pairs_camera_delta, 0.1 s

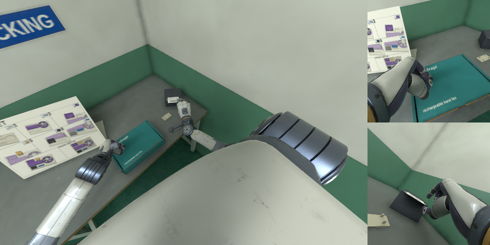R -34 -124 836, -21 -42 88, -12 -89 -45, 14, tips 15 27 124, 15 68 125, 6 43 74, -10 41 66, -22 39 59. L -309 123 649, 31 19 93, 68 64 -36, 0, tips 22 -45 81, 17 -49 125, 6 -43 75, -10 -40 66, -22 -39 60. Base. Camera 1518, 0 -56 -83

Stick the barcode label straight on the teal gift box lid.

R: position x=-2 y=-7 z=+10 rotation rx=+0.2 ry=+0.1 rz=+0.2 grip=-6 thumb thumb_x=+0 thumb_y=+4 thumb_z=+0 index index_x=+0 index_y=-4 index_z=+0 middle middle_x=+0 middle_y=+0 middle_z=-1 ring ring_x=+0 ring_y=+0 ring_z=+0 little little_x=+0 little_y=+0 little_z=+0 | L: thumb thumb_x=-1 thumb_y=+1 thumb_z=-1 index index_x=+0 index_y=+1 index_z=+0 middle middle_x=+0 middle_y=+0 middle_z=-1 ring ring_x=+0 ring_y=+0 ring_z=+0 little little_x=+0 little_y=+0 little_z=+0 | base forward=+0 left=+0 turn_left=+0.0
